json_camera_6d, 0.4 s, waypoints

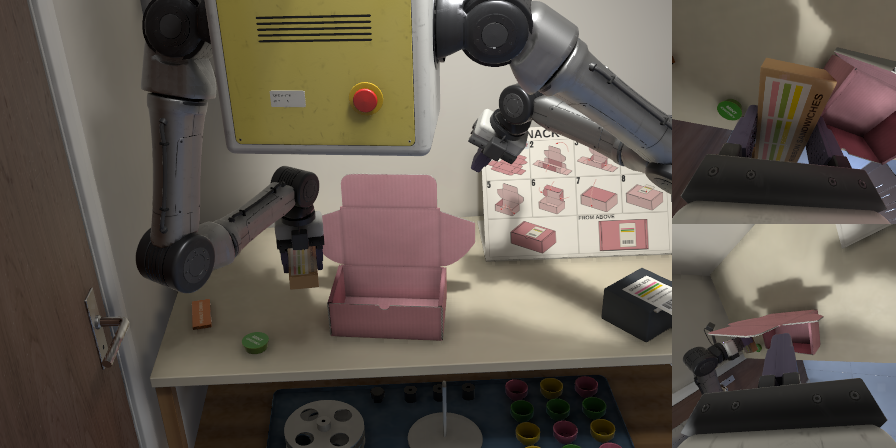R 279 -123 1627, -36 56 74, 89 45 9, 0. L -68 78 1709, 7 87 49, 100 -9 2, 57. Base. Camera 1028, -7 -87 -48
{"right": {"position": [0.279, -0.123, 1.627], "rotation": [0.287, -0.693, 0.662, 0.888, 0.451, 0.087], "gripper": 0.000}, "left": {"position": [-0.068, 0.078, 1.709], "rotation": [-0.067, -0.483, 0.873, 0.995, -0.094, 0.024], "gripper": 0.057}, "base": [0.000, 0.000, 0.000]}

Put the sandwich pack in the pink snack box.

{"right": {"position": [0.279, -0.123, 1.627], "rotation": [0.287, -0.693, 0.661, 0.888, 0.451, 0.087], "gripper": 0.000}, "left": {"position": [0.061, 0.090, 1.697], "rotation": [0.156, -0.488, 0.859, 0.985, 0.014, -0.171], "gripper": 0.055}, "base": [0.000, 0.000, 0.000]}
